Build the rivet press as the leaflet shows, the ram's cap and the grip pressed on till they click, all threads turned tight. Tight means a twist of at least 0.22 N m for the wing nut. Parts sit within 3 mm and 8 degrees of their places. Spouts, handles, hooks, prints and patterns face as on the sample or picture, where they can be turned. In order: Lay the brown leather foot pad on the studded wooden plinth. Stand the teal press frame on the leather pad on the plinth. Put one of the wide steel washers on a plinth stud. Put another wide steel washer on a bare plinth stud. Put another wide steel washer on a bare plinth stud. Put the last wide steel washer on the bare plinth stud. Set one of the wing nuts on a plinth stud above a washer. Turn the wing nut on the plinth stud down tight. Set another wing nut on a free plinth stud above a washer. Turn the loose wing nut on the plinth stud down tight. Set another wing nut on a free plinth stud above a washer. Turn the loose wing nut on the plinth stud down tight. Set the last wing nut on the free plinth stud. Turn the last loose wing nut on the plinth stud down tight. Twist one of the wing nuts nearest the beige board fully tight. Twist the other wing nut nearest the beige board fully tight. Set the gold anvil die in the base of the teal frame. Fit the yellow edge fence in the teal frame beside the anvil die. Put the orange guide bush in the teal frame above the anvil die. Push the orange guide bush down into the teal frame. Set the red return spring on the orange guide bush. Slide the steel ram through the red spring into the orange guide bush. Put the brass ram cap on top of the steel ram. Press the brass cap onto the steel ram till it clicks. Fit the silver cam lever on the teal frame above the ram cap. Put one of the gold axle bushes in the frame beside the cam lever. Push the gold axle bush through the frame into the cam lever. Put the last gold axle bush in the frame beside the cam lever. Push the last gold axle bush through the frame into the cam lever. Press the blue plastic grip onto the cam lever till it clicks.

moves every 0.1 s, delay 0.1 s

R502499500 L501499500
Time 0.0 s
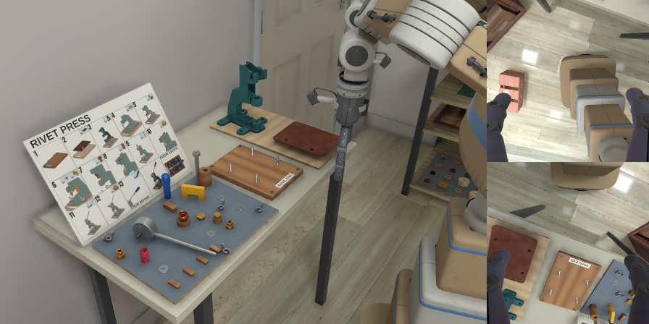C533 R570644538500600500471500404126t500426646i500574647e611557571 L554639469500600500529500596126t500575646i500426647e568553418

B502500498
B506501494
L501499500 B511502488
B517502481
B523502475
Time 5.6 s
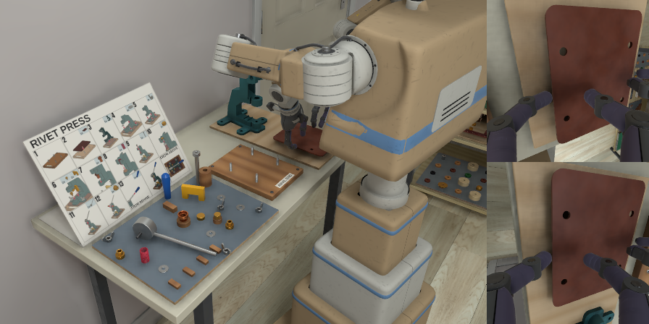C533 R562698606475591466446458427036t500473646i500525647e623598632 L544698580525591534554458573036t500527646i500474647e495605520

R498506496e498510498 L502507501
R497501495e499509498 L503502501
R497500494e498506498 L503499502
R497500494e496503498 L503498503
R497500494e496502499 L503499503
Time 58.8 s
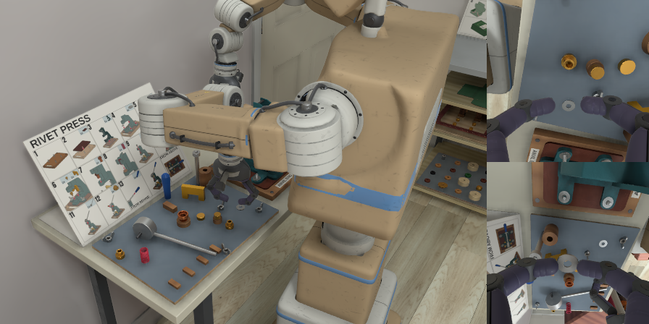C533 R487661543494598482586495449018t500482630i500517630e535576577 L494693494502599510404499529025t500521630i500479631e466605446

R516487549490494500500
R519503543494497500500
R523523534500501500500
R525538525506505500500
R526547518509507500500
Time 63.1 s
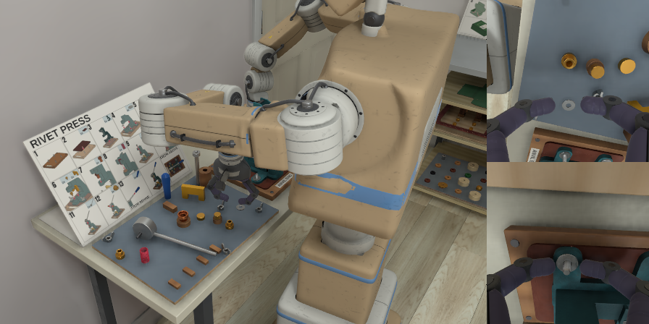C533 R507704572493599493581502441025t500479630i500520630e552600594 L494693495502599510404499529025t500521630i500479631e466605446

R501489499 L494493490e493489492
R502478501 L487486480501500500500e485480480
R504472505 L479479468502500499500
R506470509501500500500 L473474461502500499500
R497466506503500498500 L470471456502500499500
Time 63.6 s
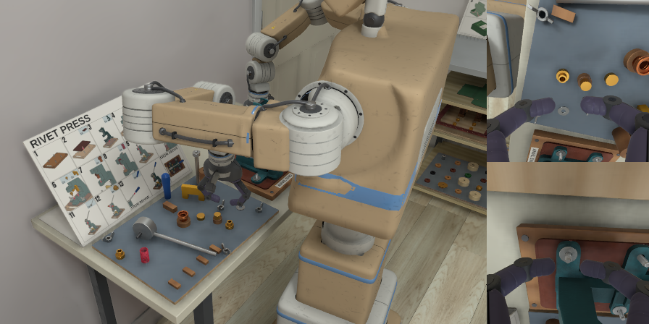C533 R508695574492599493581502441025t500479630i500520630e554595596 L487686485503599513404499529025t500521630i500479631e460599438

R484463499505500496500e479474487 L470471456502500499500
R473457494507499494500 L470472458502500499500
R468453491509500494500 L472474460501500499500
R468454483509503495500 L478479467501500499500
R471460474507506496500e463472455 L486485477
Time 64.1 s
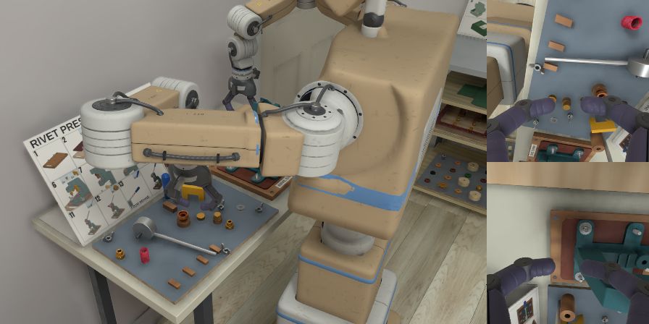C533 R497674573500600505581503441025t500479630i500520630e545582588 L472672464504599517404499529025t500521630i500479631e454589407

R479474463504511499500e471480460 L494492489
R486486453501516502500e478489467
R496501448498520505500e485500479
R502509445497522507500e488507485
R505514442497523508500
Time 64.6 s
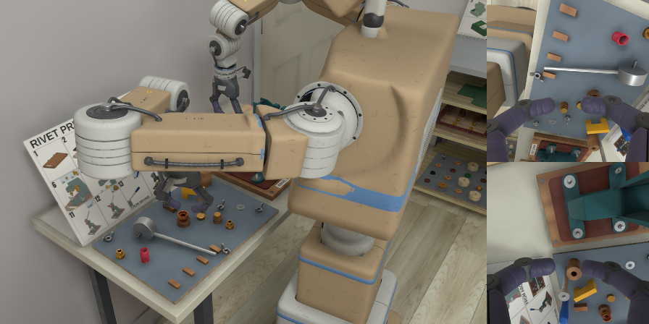C533 R489666550499600508562507422025t500479630i500520630e531573571 L469670459505598517404500529025t500521630i500479631e455587398

R505515442497522508500 L501498500
R505517443497521508500 L501498500
R507521446497518508500
R511531453496511506500
R514540463495502503500
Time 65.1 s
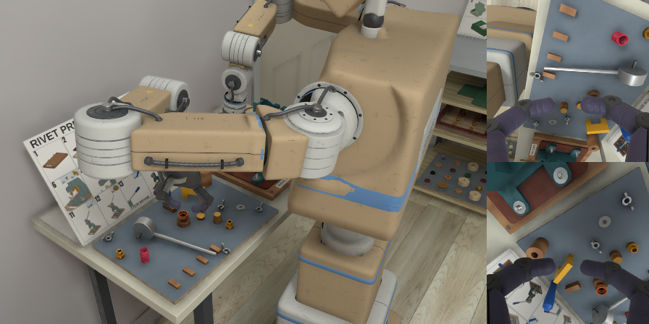C533 R491676520488599505529509405025t500479630i500520630e523582559 L469670459505598517404500529025t500521630i500479631e455587398

R515547474494494500500
R515548483494490499500
R511539490496491499500
R508528495498494500500
R504514498
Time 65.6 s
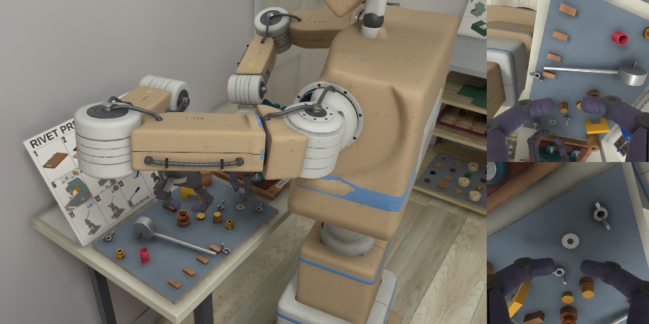C533 R497699508489599496539501408025t500479630i500520630e521600554 L469670459505598517404500529025t500521630i500479631e455587398

hold
R501499501499500500500
hold
hold
hold
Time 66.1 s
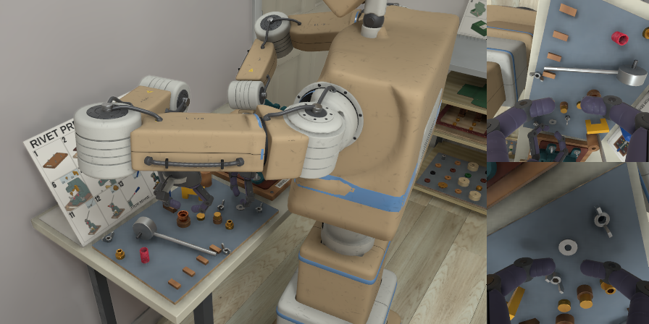C533 R498702508489599495540500408025t500479630i500520630e522603554 L469670459505598517404500529025t500521630i500479631e455587398

hold
R502499501 L502498501
R503499502
hold
L502499501
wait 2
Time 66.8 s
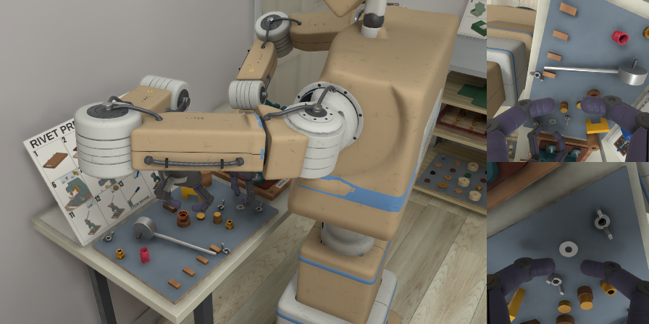C533 R498702508489599495540500408025t500479630i500520630e522603555 L469670460505598517404500529025t500521630i500479631e455586399

R501508500
R501516500
R502518500
R502513501
R502506501
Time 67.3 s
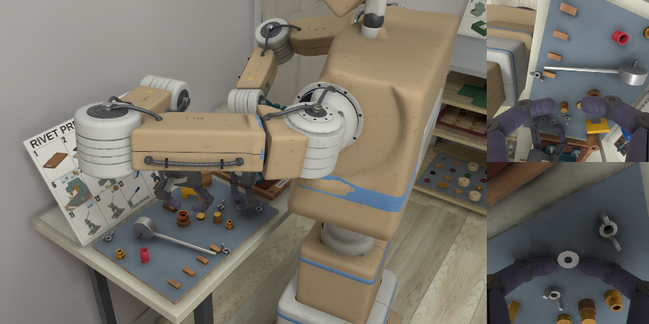C533 R498708508489599495540500408025t500479630i500520630e522607553 L469670460505598517404500529025t500521630i500479631e455587399

hold
R502500500
hold
Rt500505501i500496501
hold
Ri500496501
Rt500503500i500496500
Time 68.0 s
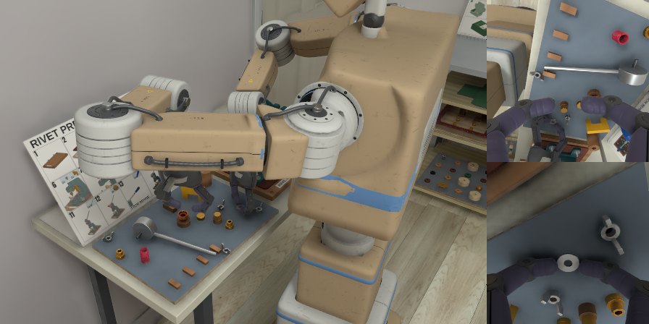C533 R498709508489599495540500408021t500482630i500519630e522609553 L469670460505598517404500529025t500521630i500479631e455587399

Rt500498500i500499500
Rt500500499i500496498
Rt500501499i500495498
Rt500502499
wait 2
R501488502
R500475503501499499500
R496460504503498497500
